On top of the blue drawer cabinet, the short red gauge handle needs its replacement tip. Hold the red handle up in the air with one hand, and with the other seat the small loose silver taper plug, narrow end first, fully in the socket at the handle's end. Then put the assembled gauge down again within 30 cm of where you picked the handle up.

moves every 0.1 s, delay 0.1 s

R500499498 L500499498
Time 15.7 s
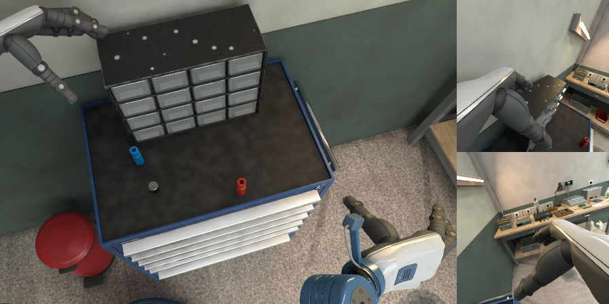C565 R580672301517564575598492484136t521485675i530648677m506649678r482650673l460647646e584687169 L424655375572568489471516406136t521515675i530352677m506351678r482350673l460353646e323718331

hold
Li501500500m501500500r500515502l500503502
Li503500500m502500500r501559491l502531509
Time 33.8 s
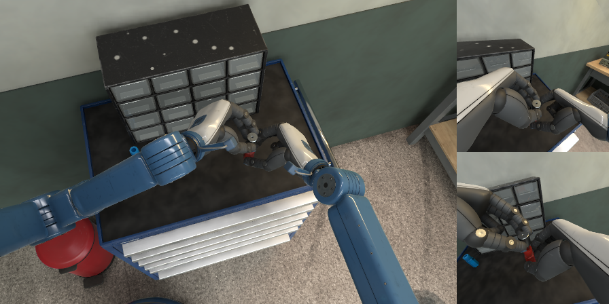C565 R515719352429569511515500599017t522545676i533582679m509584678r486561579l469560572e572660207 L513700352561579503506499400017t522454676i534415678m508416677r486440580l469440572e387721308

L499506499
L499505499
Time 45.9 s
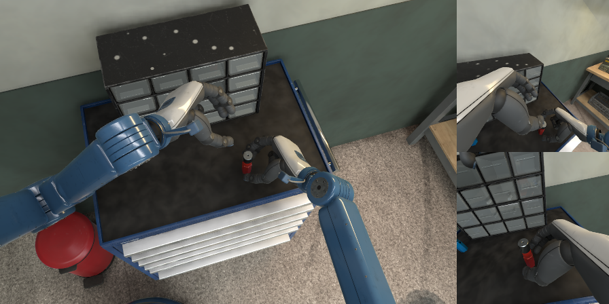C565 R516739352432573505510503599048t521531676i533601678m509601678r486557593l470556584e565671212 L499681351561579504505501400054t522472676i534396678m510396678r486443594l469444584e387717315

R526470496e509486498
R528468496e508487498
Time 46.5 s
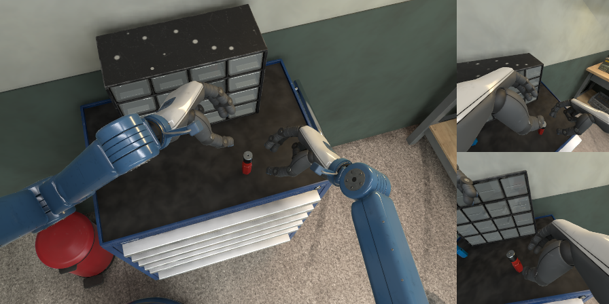C565 R530724351432573505510503599048t521532676i533601678m509601678r486557594l469555585e571662209 L499681351561579504505501400054t522472676i534396678m510396678r486443594l469444584e387717315

R502496499
hold
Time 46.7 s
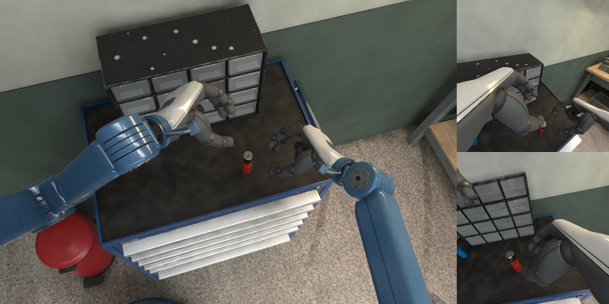C565 R532723351432573505510503599048t521532676i533601678m509601678r486557594l469555585e572661208 L499681351561579504505501400054t522472676i534396678m510396678r486443594l469444584e387717315

hold
hold
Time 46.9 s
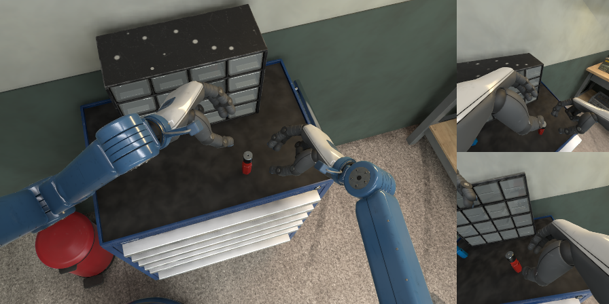C565 R532723351432573505510503599048t521532676i533601678m509601678r486557594l469555585e572661208 L499681351561579504505501400054t522472676i534396678m510396678r486443594l469444584e387717315

hold
hold
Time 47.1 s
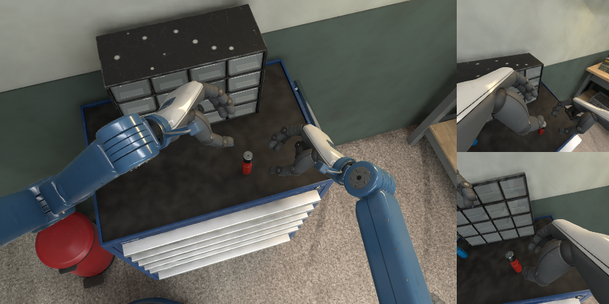C565 R532723351432573505510503599048t521532676i533601678m509601678r486557594l469555585e571661208 L499681351561579504505501400054t522472676i534396678m510396678r486443594l469444584e387717315

hold
hold
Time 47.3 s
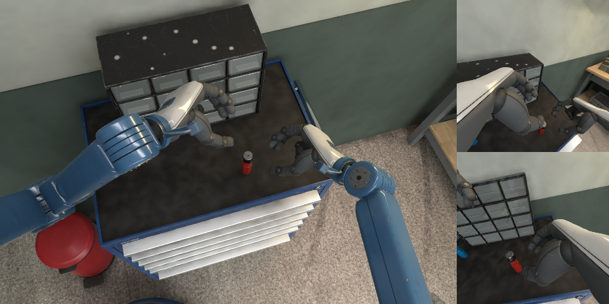C565 R532723351432573505510503599048t521532676i533601678m509601678r486557594l469555585e571661208 L499681351561579504505501400054t522472676i534396678m510396678r486443594l469444584e387717315

hold
hold
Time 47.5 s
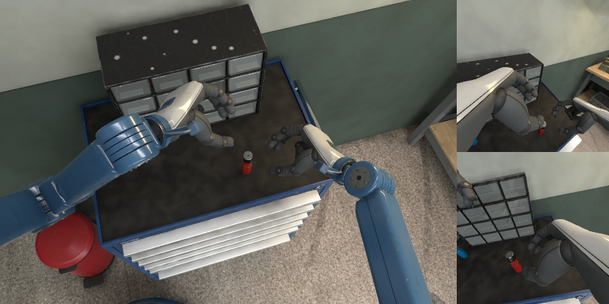C565 R532723351432573505510503599048t521532676i533601678m509601678r486557594l469555585e571661208 L499681351561579504505501400054t522472676i534396678m510396678r486443594l469444584e387717315

done
